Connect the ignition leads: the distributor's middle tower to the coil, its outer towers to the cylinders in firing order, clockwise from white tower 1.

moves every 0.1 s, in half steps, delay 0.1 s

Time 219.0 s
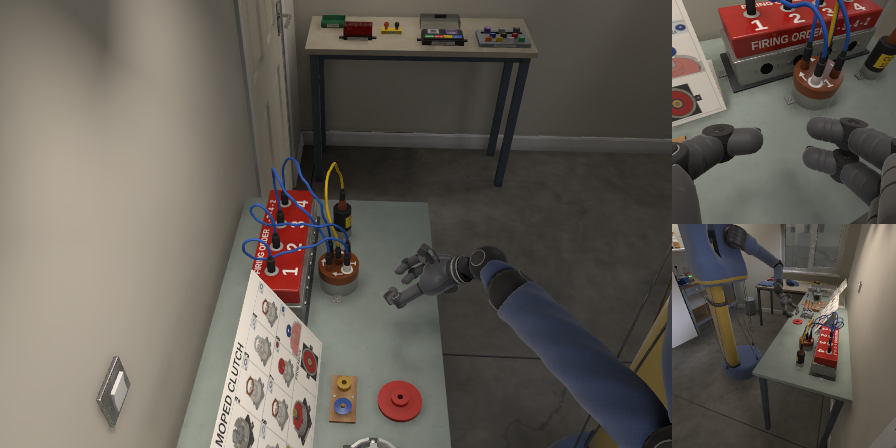C542 R535759485435565539551499586036t500470659i515529660m485529660e616688338

hold
hold
hold
hold
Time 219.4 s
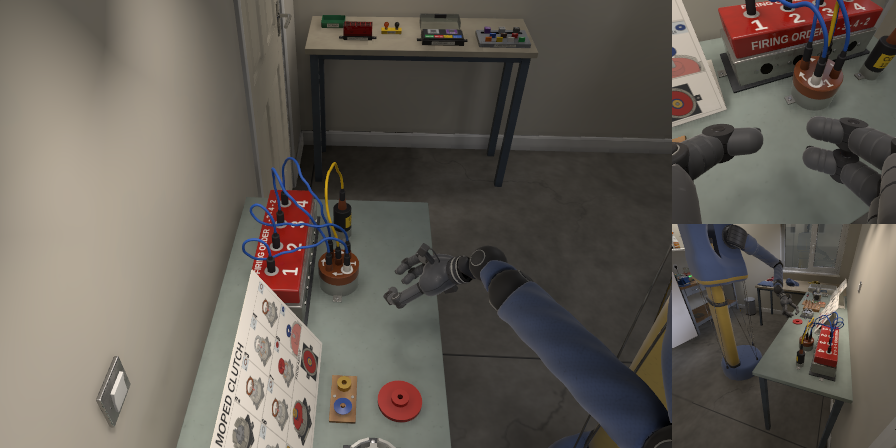C542 R535759485435565539551499586036t500470659i515529660m485529660e616688338

done
